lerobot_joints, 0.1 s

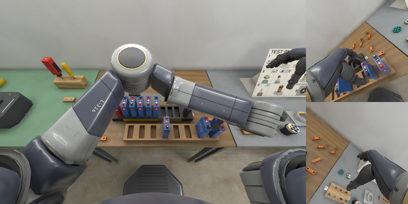R joints 90 92 -64 85 92 -79 -4, 450 -498 324, 0 -1 -100, 100 1 0, 96, tips 15 -12 123, 21 106 124, 4 106 125, -13 107 122, -28 104 102. L joints -37 99 -101 71 67 -94 108, 337 -248 192, 0 1 -100, -100 0 0, 82, tips 15 2 124, 24 -95 125, 7 -95 125, -10 -41 66, -21 -39 60. Torso joints 576. Base. Head 0 54. Camera 105 -4 627, 58 0 -81, 0 -100 0
{"right_j1.pos": 89.5, "right_j2.pos": 92.3, "right_j3.pos": -63.7, "right_j4.pos": 85.1, "right_j5.pos": 92.3, "right_j6.pos": -79.3, "right_j7.pos": -4.2, "right_grip.pos": 100, "right_thumb_x.pos": 15.0, "right_thumb_y.pos": -12.0, "right_thumb_z.pos": 123.1, "right_index_x.pos": 21.1, "right_index_y.pos": 105.7, "right_index_z.pos": 124.2, "right_middle_x.pos": 4.0, "right_middle_y.pos": 106.3, "right_middle_z.pos": 125.3, "right_ring_x.pos": -12.5, "right_ring_y.pos": 106.7, "right_ring_z.pos": 121.6, "right_little_x.pos": -28.1, "right_little_y.pos": 104.4, "right_little_z.pos": 102.2, "left_j1.pos": -37.3, "left_j2.pos": 98.8, "left_j3.pos": -101.5, "left_j4.pos": 71.4, "left_j5.pos": 67.0, "left_j6.pos": -93.9, "left_j7.pos": 108.0, "left_grip.pos": 85, "left_thumb_x.pos": 15.2, "left_thumb_y.pos": 2.0, "left_thumb_z.pos": 124.5, "left_index_x.pos": 23.7, "left_index_y.pos": -95.0, "left_index_z.pos": 125.2, "left_middle_x.pos": 6.5, "left_middle_y.pos": -95.1, "left_middle_z.pos": 125.4, "left_ring_x.pos": -9.6, "left_ring_y.pos": -40.5, "left_ring_z.pos": 66.0, "left_little_x.pos": -21.2, "left_little_y.pos": -38.6, "left_little_z.pos": 59.9, "t1.pos": 576.1, "forward.pos": 0.0, "left.pos": 0.0, "turn_left.pos": 0.0, "pan.pos": -0.1, "tilt.pos": 54.4}

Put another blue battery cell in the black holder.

{"right_j1.pos": 89.4, "right_j2.pos": 92.3, "right_j3.pos": -63.7, "right_j4.pos": 85.1, "right_j5.pos": 92.3, "right_j6.pos": -79.3, "right_j7.pos": -4.1, "right_grip.pos": 100, "right_thumb_x.pos": 14.9, "right_thumb_y.pos": -12.0, "right_thumb_z.pos": 123.1, "right_index_x.pos": 21.1, "right_index_y.pos": 105.6, "right_index_z.pos": 124.2, "right_middle_x.pos": 3.9, "right_middle_y.pos": 106.3, "right_middle_z.pos": 125.3, "right_ring_x.pos": -12.6, "right_ring_y.pos": 106.7, "right_ring_z.pos": 121.6, "right_little_x.pos": -28.2, "right_little_y.pos": 104.3, "right_little_z.pos": 102.2, "left_j1.pos": -38.2, "left_j2.pos": 96.8, "left_j3.pos": -102.6, "left_j4.pos": 70.6, "left_j5.pos": 65.7, "left_j6.pos": -92.5, "left_j7.pos": 109.2, "left_grip.pos": 86, "left_thumb_x.pos": 15.4, "left_thumb_y.pos": 2.1, "left_thumb_z.pos": 124.5, "left_index_x.pos": 23.6, "left_index_y.pos": -95.2, "left_index_z.pos": 125.2, "left_middle_x.pos": 6.5, "left_middle_y.pos": -95.3, "left_middle_z.pos": 125.4, "left_ring_x.pos": -9.6, "left_ring_y.pos": -40.7, "left_ring_z.pos": 65.4, "left_little_x.pos": -20.9, "left_little_y.pos": -39.1, "left_little_z.pos": 59.5, "t1.pos": 576.0, "forward.pos": 0.0, "left.pos": 0.0, "turn_left.pos": 0.0, "pan.pos": -0.1, "tilt.pos": 54.4}
